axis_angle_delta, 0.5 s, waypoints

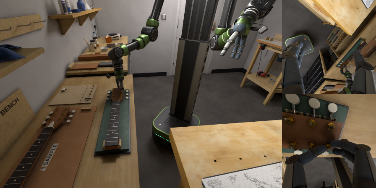R 600 -244 53, -9 -12 -99, -57 -81 15, 11, tips 0 -15 129, 12 11 129, -12 15 131. L 441 323 348, 27 -9 -96, 91 -31 29, 126, tips 0 75 145, 12 -74 147, -12 -74 147. Base. Camera 1182 360 557, -67 -49 -56, -58 81 -2

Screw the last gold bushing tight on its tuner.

right position: 0.4 0.8 0.1; rotation: 0.01 0.00 1.00 75.7; gripper: 1.1; thumb: 0.0 0.0 0.0; index: 0.0 0.2 0.1; middle: 0.0 0.0 0.0
left position: 0.0 0.0 0.0; rotation: 0.46 0.83 -0.31 0.5
base: 0.0 0.0 0.0
